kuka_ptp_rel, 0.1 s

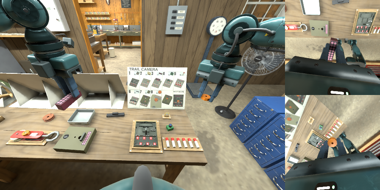R joints 130 52 -114 108 -64 91 -88, 413 -237 1167, 0 1 -100, -65 -76 0, 27. L joints 134 53 -110 111 118 -97 41, 388 238 1203, 2 2 -100, -24 -97 -2, 21. Torso joints 457. Base. Head 0 37. Camera 116 0 1398, 80 0 -61, 0 -100 0

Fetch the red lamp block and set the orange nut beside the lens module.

R: PTP_REL {A1 -1.35, A2 -1.44, A3 -2.64, A4 -1.61, A5 -0.99, A6 -3.18, A7 3.45}
R: GRIP(17.5)
L: PTP_REL {A1 0.08, A2 -0.02, A3 0.05, A4 -0.09, A5 0.08, A6 -0.11, A7 -0.03}
L: GRIP(9.8)
SET_torso({t1 -0.9})
